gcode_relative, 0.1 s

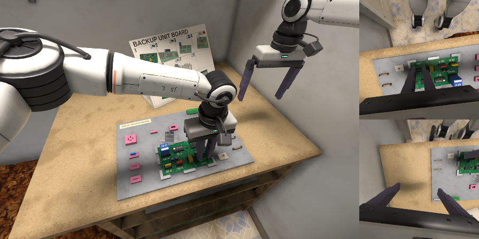R 568 -318 160, 0 0 -100, 0 100 0, 128. L 412 -102 49, 0 0 -100, -20 98 0, 20. Base. Head -4 46. Camera 149 -5 494, 69 -5 -72, -7 -100 0

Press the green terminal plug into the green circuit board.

T2 G91 G1 X0.0 Y0.0 Z2.0 A0.0 B-0.1 C0.1 S32.9
